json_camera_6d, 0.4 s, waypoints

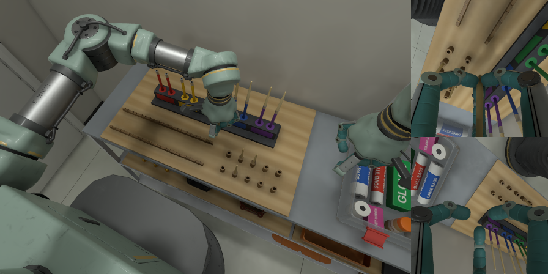R 313 51 496, 3 46 89, -94 -28 18, 29, tips 0 -23 132, 20 11 132, -19 11 132. L 41 -31 686, 4 46 89, -61 -69 39, 4, tips 0 11 132, 8 -6 131, -7 -5 131. Base. Camera 1565, -4 -46 -89
{"right": {"position": [0.313, 0.051, 0.496], "rotation": [-0.334, 0.841, -0.425, -0.942, -0.283, 0.180], "gripper": 0.029, "thumb": [0.000, -0.023, 0.132], "index": [0.020, 0.011, 0.132], "middle": [-0.019, 0.011, 0.132]}, "left": {"position": [0.041, -0.031, 0.686], "rotation": [-0.791, 0.557, -0.252, -0.610, -0.691, 0.387], "gripper": 0.004, "thumb": [0.000, 0.011, 0.132], "index": [0.008, -0.006, 0.131], "middle": [-0.007, -0.005, 0.131]}, "base": [0.000, 0.000, 0.000]}

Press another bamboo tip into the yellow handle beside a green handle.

{"right": {"position": [0.313, 0.051, 0.496], "rotation": [-0.334, 0.841, -0.425, -0.942, -0.283, 0.180], "gripper": 0.029, "thumb": [0.000, -0.023, 0.132], "index": [0.019, 0.012, 0.132], "middle": [-0.019, 0.011, 0.132]}, "left": {"position": [-0.048, -0.126, 0.647], "rotation": [-0.676, 0.664, -0.321, -0.736, -0.585, 0.341], "gripper": 0.000, "thumb": [0.000, 0.007, 0.130], "index": [0.004, -0.001, 0.128], "middle": [-0.004, -0.001, 0.128]}, "base": [0.000, 0.000, 0.000]}
